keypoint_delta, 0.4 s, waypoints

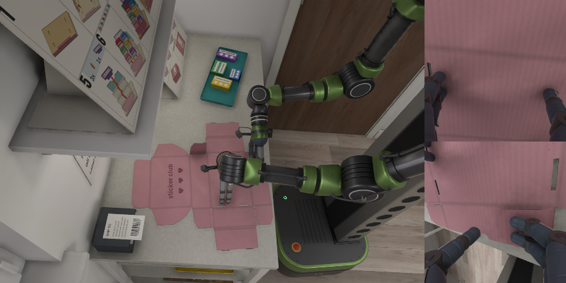R 229 986 573, 3 88 -47, -7 47 88, 40, tips 0 -29 145, 12 28 146, -12 27 146. L 105 1007 498, 0 100 -1, -8 1 100, 126, tips 0 75 146, 12 -74 147, -12 -74 147. Base. Camera 1823, 6 83 55, 100 -7 0

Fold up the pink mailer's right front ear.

R497456542498500500497502508t500500500i500500501m500500501 L501512498502498492501500511t500498501i500503502m500505502 B500500500
